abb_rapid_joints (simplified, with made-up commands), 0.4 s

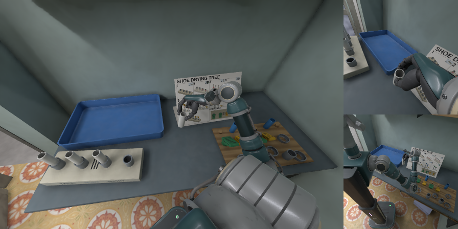R joints -12 39 42 124 79 -87 8, 389 -326 1042, 6 45 -89, 99 7 11, 25, tips 15 25 124, 23 65 126, 6 66 125, -10 42 56, -22 42 51. Torso joints 756. Base. Head -37 48. Camera 114 -53 1475, 53 -40 -75, -60 -80 0
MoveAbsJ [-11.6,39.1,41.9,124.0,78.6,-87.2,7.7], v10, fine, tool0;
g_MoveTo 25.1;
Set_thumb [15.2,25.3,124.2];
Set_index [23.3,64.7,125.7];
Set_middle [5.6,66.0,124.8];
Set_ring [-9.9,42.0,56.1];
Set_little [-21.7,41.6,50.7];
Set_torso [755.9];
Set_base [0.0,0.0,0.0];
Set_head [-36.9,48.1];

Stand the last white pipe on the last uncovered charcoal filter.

MoveAbsJ [1.5,45.2,18.3,125.8,80.1,-86.1,9.9], v300, fine, tool0;
g_MoveTo 10.4;
Set_thumb [17.0,37.8,121.1];
Set_index [22.2,56.4,123.5];
Set_middle [5.5,61.3,123.1];
Set_ring [-10.4,41.5,56.7];
Set_little [-21.2,41.2,51.2];
